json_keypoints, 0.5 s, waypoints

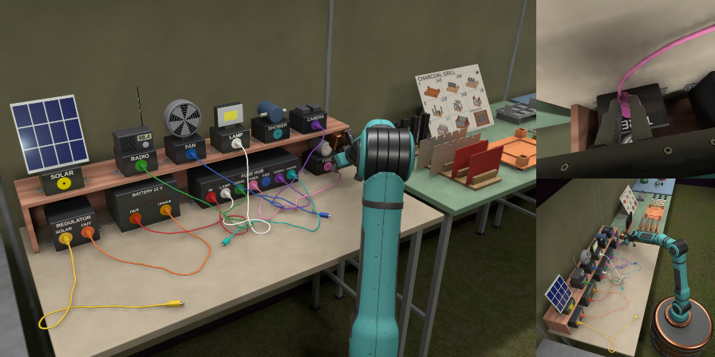R 873 -256 41, 72 19 -67, -26 97 0, 12. Base. Camera -638 446 819, 86 -25 -45, -28 -96 -1
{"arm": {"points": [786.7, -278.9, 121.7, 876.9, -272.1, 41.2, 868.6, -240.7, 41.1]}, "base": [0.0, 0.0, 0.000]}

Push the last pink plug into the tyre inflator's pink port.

{"arm": {"points": [809.3, -273.0, 121.7, 897.8, -260.3, 41.1, 892.7, -240.9, 41.1]}, "base": [-0.2, 0.0, 0.000]}
